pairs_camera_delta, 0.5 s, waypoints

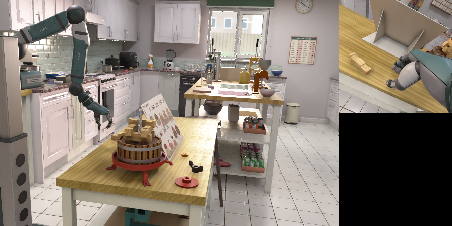R -351 61 1636, 4 87 49, 96 10 -25, 34, tips 15 22 124, 22 71 125, 4 72 125. Base. Camera 531, 4 -98 -21

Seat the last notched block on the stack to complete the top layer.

position x=+0 y=+1 z=+0 rotation rx=+0.2 ry=-0.1 rz=+0.0 grip=+1 thumb thumb_x=+0 thumb_y=+0 thumb_z=+0 index index_x=+1 index_y=+1 index_z=+0 middle middle_x=+0 middle_y=+1 middle_z=+0 | base forward=+101 left=-7 turn_left=-8.2
